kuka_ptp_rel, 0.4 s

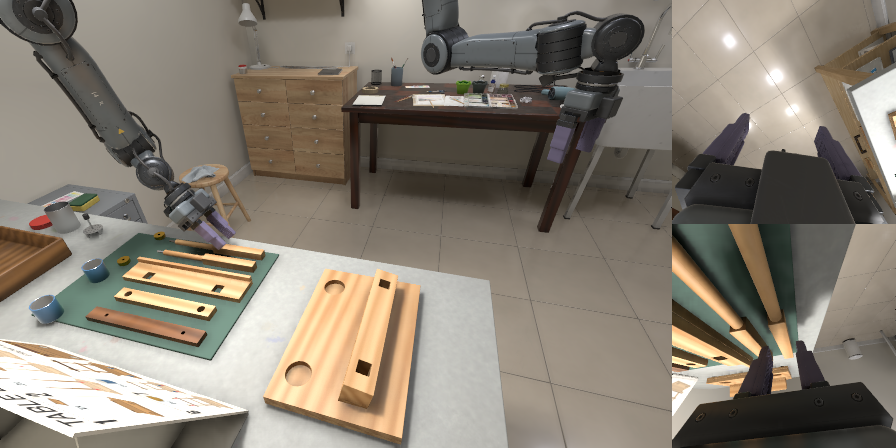R joints 5 58 -117 77 51 6 49, 74 -350 53, 46 46 -76, -70 71 0, 34. L joints 4 7 1 97 32 -103 -34, 443 337 239, 0 0 -100, 0 -100 0, 94. Torso joints 657. Base. Camera 776 -413 513, -73 39 -56, 49 87 -4

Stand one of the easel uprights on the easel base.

R: PTP_REL {A1 -2.00, A2 -3.96, A3 1.84, A4 -6.91, A5 -0.06, A6 1.31, A7 2.64}
